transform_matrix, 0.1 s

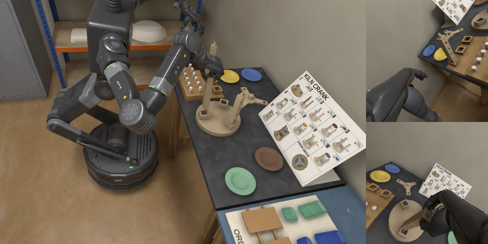R 436 -274 1060, 11 12 -99, 99 9 12, 21, tips 15 28 124, 24 64 125, 6 64 125, -10 43 56, -22 42 51. L 416 262 976, 0 0 -100, -97 26 0, 96, tips 15 12 123, 23 -106 124, 6 -106 125, -10 -40 66, -21 -39 60. Base. Camera 205 -1094 1669, 12 68 -73, 99 -6 11
right matrix: -0.107 0.988 0.108 0.436 0.988 0.093 0.125 -0.274 0.113 0.120 -0.986 1.060; gripper: 0.021; thumb: 0.015 0.028 0.124; index: 0.024 0.064 0.125; middle: 0.006 0.064 0.125; ring: -0.010 0.043 0.056; little: -0.022 0.042 0.051
left matrix: -0.259 -0.966 0.003 0.416 -0.966 0.259 -0.003 0.262 0.002 -0.003 -1.000 0.976; gripper: 0.096; thumb: 0.015 0.012 0.123; index: 0.023 -0.106 0.124; middle: 0.006 -0.106 0.125; ring: -0.010 -0.040 0.066; little: -0.021 -0.039 0.060
base: 0.000 0.000 0.000

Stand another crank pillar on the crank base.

right matrix: -0.112 0.987 0.112 0.430 0.987 0.097 0.132 -0.292 0.120 0.125 -0.985 1.052; gripper: 0.006; thumb: 0.016 0.044 0.120; index: 0.023 0.056 0.122; middle: 0.006 0.056 0.122; little: -0.021 0.041 0.052
left matrix: -0.259 -0.966 0.003 0.416 -0.966 0.259 -0.001 0.262 0.001 -0.004 -1.000 0.976; ring: -0.010 -0.041 0.066
